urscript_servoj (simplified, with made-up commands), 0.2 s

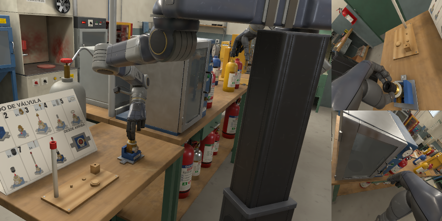R joints 62 78 -51 102 65 -98 25, 499 -320 453, 0 0 -100, 100 0 0, 96, tips 15 -12 123, 21 106 124, 4 106 125, -13 107 122, -28 104 102. L joints 23 71 -109 57 93 -100 -165, 442 211 115, 0 0 -100, 93 -38 0, 24, tips 15 -26 124, 24 -65 125, 6 -65 125, -10 -43 56, -22 -42 51. Torso joints 801. Base. Camera -598 495 596, 88 -36 -32, -36 -93 8
right: servoj([1.0844, 1.3575, -0.8816, 1.7750, 1.1280, -1.7073, 0.4294])
right: rq_move(0)
right: set_thumb([0.015, -0.012, 0.123])
right: set_index([0.021, 0.106, 0.124])
right: set_middle([0.004, 0.106, 0.125])
right: set_ring([-0.013, 0.107, 0.122])
right: set_little([-0.028, 0.104, 0.102])
left: servoj([0.4016, 1.2450, -1.8977, 0.9891, 1.6275, -1.7471, -2.8876])
left: rq_move(191)
left: set_thumb([0.015, -0.026, 0.124])
left: set_index([0.024, -0.065, 0.125])
left: set_middle([0.006, -0.065, 0.125])
left: set_ring([-0.010, -0.043, 0.056])
left: set_little([-0.022, -0.042, 0.051])
set_torso([0.801])
set_base([0.000, 0.000, 0.0000])

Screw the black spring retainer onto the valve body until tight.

right: servoj([1.0836, 1.3583, -0.8816, 1.7756, 1.1280, -1.7080, 0.4309])
left: servoj([0.4668, 1.2081, -1.8114, 0.9224, 1.7117, -1.7390, -2.6688])
left: rq_move(163)
left: set_thumb([0.014, -0.020, 0.124])
left: set_index([0.024, -0.071, 0.125])
left: set_middle([0.006, -0.073, 0.125])
left: set_ring([-0.010, -0.042, 0.058])
left: set_little([-0.021, -0.041, 0.052])
